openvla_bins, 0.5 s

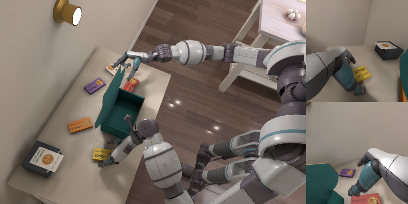R -173 -172 1280, -64 77 8, -75 -64 17, 62, tips 22 1 154, 22 112 157, 8 54 92. L -223 243 1084, -72 22 66, 26 -79 55, 66, tips 21 1 153, 21 -117 155, 8 -54 93. Base. Camera 1112, 20 -51 -84

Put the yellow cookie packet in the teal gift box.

44 162 119 150 115 83 123 128 127 128 128 130 128 128 128 128 127 130 131 127 129 127 142 128 128 128 128 128 128 128 128 128 128 128 128
